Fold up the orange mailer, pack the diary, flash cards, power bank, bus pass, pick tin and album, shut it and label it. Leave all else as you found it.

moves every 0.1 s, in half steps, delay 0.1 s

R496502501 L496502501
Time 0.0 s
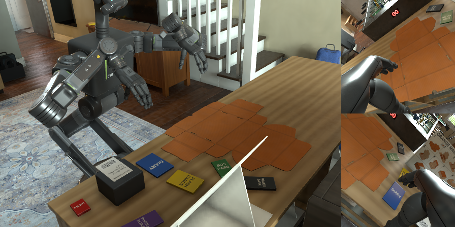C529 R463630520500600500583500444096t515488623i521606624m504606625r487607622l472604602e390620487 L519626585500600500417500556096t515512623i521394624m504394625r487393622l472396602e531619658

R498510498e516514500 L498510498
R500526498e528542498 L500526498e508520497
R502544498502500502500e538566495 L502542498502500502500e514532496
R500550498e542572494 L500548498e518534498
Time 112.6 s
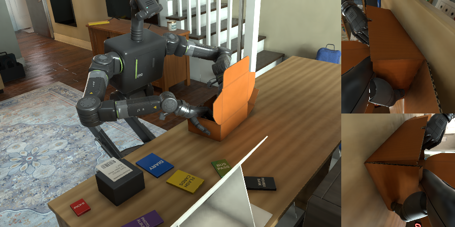C529 R533674528556569455561502579005t516535624i521555623m505555623r488558621l473556609e417639518 L566676576557570456561501579000t513463624i523452625m507451624r490457556l478458551e571650690

R517540494481498492500t501514496i500499500
R519546491483496492500t500513496m500501501
R517546490485496492500t499513496 L504526499
R513546488i500501500l500501500e498514502
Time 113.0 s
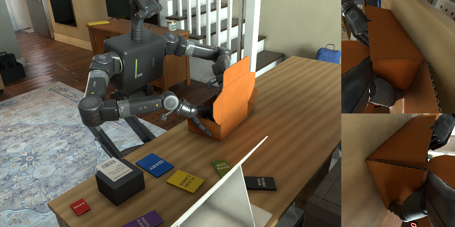C529 R535674528557565450561507579009t518532625i521555623m504556624r488558621l473557609e419640518 L566676576557570456561501580000t513463624i523452625m507451624r490457556l478458551e571650690

hold
Rt498515496
Rl500501500
Rt498515496m500501500
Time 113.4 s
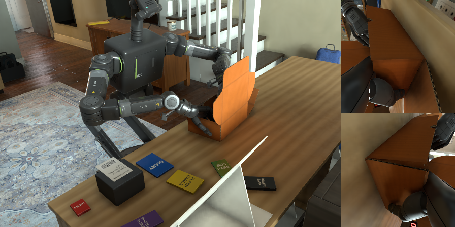C529 R535674528556565449561509579010t518531625i521556623m504556624r488558621l473558609e420639518 L567676576557570456561501580000t513464624i523452625m507451624r490457556l478458551e571650690

hold
Rt499511497
R507544489t500504499m500499500
R503544492494498489500t500499500i500501500m500499500r500501500
R501546492i500502500m500501500r500502500l500501500
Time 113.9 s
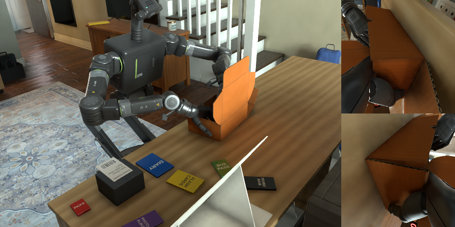C529 R535674528557565449561509579012t518529625i521556623m504557624r488558621l473559609e420639518 L567676576557570456561501580000t513464624i523452625m507451624r490457556l478458551e571650690

R499546492495500491500t500499500i500503500m500503500r500503500l500502500
R497546492495500491500i500503500m500504500r500503500l500503500
R495548493495502491500t500500499r500503500l500503500
R493548493
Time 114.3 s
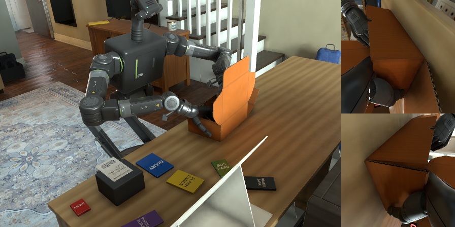C529 R535675529557565451561506579019t518526626i521559624m504560624r488561621l473561609e419639518 L567676576557570456561501580000t513463624i523452625m507451624r490457556l478458551e571650690

R493548493492502489500t501501499i500501500
R491548493492502489500
R491548493
R491548493492502489500t501502500
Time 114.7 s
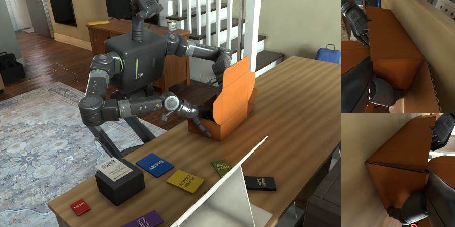C529 R535675529557566451561506579021t518525625i521561624m504560624r488563621l473563609e419639518 L567676576557570456561501580000t513463624i523452625m507451624r490457556l478458551e571650690

Rt497504500i500505502m500502501r500500501l499502501
Rt498508498i500503501m500501500r500496501l499498501
Rt498512497i500499500m500499500
R502504498500500500500 L502504498500500500500
